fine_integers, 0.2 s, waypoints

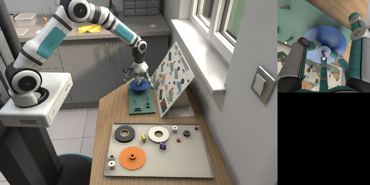R 512 386 78, 0 0 -100, 29 96 0, 31, tips 0 -23 146, 89 -29 145, 14 19 146, -14 20 146, -98 -32 142. Base. Camera 590 -693 820, -6 79 -60, 100 6 -2
51159,38618,7775,-4659,-31054,40,3122,0,-2288,14604,8872,-2930,14536,1391,1915,14564,-1410,1977,14605,-9759,-3171,14158,0,0,0

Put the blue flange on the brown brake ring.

51173,38614,4665,-4787,-31042,56,1674,0,-342,13507,8854,-2933,14546,412,467,13689,-398,312,13616,-10050,-3278,13958,4,4,1
